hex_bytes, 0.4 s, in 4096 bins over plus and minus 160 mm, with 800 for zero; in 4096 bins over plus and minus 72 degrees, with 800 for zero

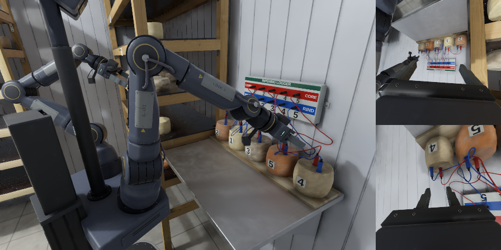R 344 292 568, 82 57 9, -10 -2 100, 40. L -268 112 860, 82 58 -5, 6 0 100, 110. Base. Camera 1404, -2 36 93, 100 5 0

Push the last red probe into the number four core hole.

84078C677800800800A378017FC7FD800800800000800800800
